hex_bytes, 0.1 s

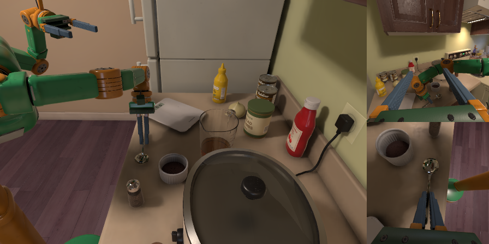R -136 512 586, 2 91 -41, -100 -1 -5, 7. L -300 173 686, 87 7 -49, -49 -5 -87, 80. Camera 544, 0 59 81, 100 0 0

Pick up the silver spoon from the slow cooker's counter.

86080874482473979BFFA801804805800800800000
